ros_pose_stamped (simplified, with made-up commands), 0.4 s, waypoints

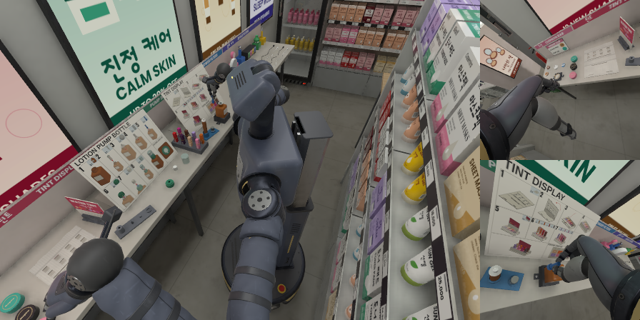R 232 -636 1036, 3 -5 -100, 54 -84 6, 0, tips 16 38 124, 16 58 125, 7 45 63, -10 43 56, -22 42 51. L 466 393 1183, 0 0 -100, -100 0 0, 96, tips 15 12 123, 21 -106 124, 4 -106 125, -13 -107 122, -28 -104 102. Base. Camera 143 551 1731, -3 -69 -72, -100 7 -3
right_pose: {position: {x: 0.2321, y: -0.6362, z: 1.0362}, orientation: {x: 0.959, y: 0.282, z: 0.010, w: 0.026}}
right_gripper: {position: 0.0000}
right_thumb: {thumb_x: 0.0163, thumb_y: 0.0375, thumb_z: 0.1243}
right_index: {index_x: 0.0163, index_y: 0.0575, index_z: 0.1253}
right_middle: {middle_x: 0.0069, middle_y: 0.0447, middle_z: 0.0627}
right_ring: {ring_x: -0.0104, ring_y: 0.0431, ring_z: 0.0558}
right_little: {little_x: -0.0216, little_y: 0.0417, little_z: 0.0512}
left_pose: {position: {x: 0.4656, y: 0.3935, z: 1.1835}, orientation: {x: 0.707, y: -0.707, z: 0.000, w: 0.000}}
left_gripper: {position: 0.0960}
left_thumb: {thumb_x: 0.0151, thumb_y: 0.0120, thumb_z: 0.1231}
left_index: {index_x: 0.0211, index_y: -0.1057, index_z: 0.1242}
left_middle: {middle_x: 0.0040, middle_y: -0.1062, middle_z: 0.1253}
left_ring: {ring_x: -0.0125, ring_y: -0.1069, ring_z: 0.1215}
left_little: {little_x: -0.0281, little_y: -0.1044, little_z: 0.1022}
base: {forward: 0.0000, left: 0.0000, turn_left: 0.000}

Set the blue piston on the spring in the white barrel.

right_pose: {position: {x: 0.1982, y: -0.7031, z: 1.0121}, orientation: {x: 0.978, y: 0.205, z: 0.006, w: 0.031}}
right_gripper: {position: 0.0008}
right_thumb: {thumb_x: 0.0174, thumb_y: 0.0497, thumb_z: 0.1202}
right_index: {index_x: 0.0183, index_y: 0.0449, index_z: 0.1205}
right_middle: {middle_x: 0.0069, middle_y: 0.0448, middle_z: 0.0626}
right_ring: {ring_x: -0.0106, ring_y: 0.0435, ring_z: 0.0554}
right_little: {little_x: -0.0210, little_y: 0.0411, little_z: 0.0516}
left_pose: {position: {x: 0.4658, y: 0.3937, z: 1.1834}, orientation: {x: 0.707, y: -0.707, z: 0.000, w: 0.000}}
